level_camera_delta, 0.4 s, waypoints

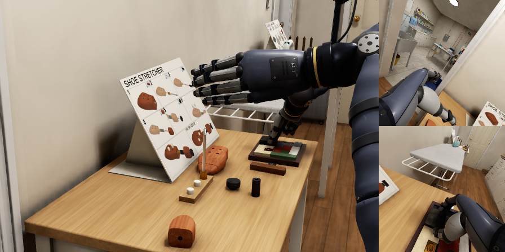R 273 477 1420, -35 93 13, 35 0 94, 43, tips 15 17 124, 24 75 125, 6 76 125, -10 42 56, -22 42 51. L 68 148 757, -46 36 81, 88 7 47, 96, tips 15 12 123, 21 -106 124, 4 -106 125, -13 -107 122, -28 -104 102. Base. Camera 518, 1 30 95, 100 -2 0

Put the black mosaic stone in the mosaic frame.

R500504502489500504485t503529492i498484497m500486496r500499500l501500501 L500500499 B501500500
